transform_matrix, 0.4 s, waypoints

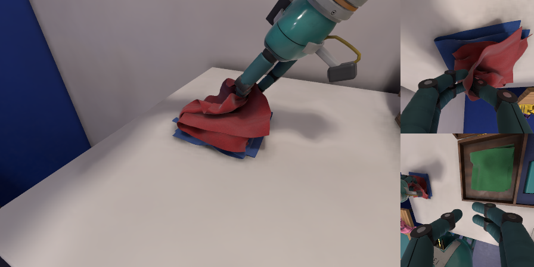R 460 -260 222, 1 38 -92, 0 -92 -38, 15, tips 0 -17 145, 12 16 147, -12 16 146. L 493 105 62, 16 52 -84, -96 28 -1, 0, tips 0 5 142, 12 -6 145, -12 -6 145. Base. Head 26 35. Camera 187 38 193, 73 36 -58, 44 -90 0
right matrix: 1.000 -0.003 0.008 0.460 -0.006 -0.924 0.383 -0.260 0.007 -0.383 -0.924 0.222; gripper: 0.015; thumb: 0.000 -0.017 0.145; index: 0.012 0.016 0.147; middle: -0.012 0.016 0.146
left matrix: -0.233 -0.959 0.164 0.493 -0.807 0.285 0.517 0.105 -0.543 -0.012 -0.840 0.062; gripper: 0.000; thumb: 0.000 0.005 0.142; index: 0.012 -0.006 0.145; middle: -0.012 -0.006 0.145
base: 0.000 0.000 0.000
head: 0.451 0.618

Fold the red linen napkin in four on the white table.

right matrix: 1.000 -0.002 0.010 0.462 -0.006 -0.945 0.328 -0.283 0.009 -0.328 -0.945 0.227; index: 0.012 0.015 0.147; middle: -0.012 0.016 0.147
left matrix: -0.256 -0.941 0.222 0.492 -0.714 0.339 0.613 0.098 -0.652 -0.002 -0.758 0.052; gripper: 0.001; thumb: 0.000 -0.011 0.133; index: 0.012 0.007 0.138; middle: -0.012 0.008 0.138
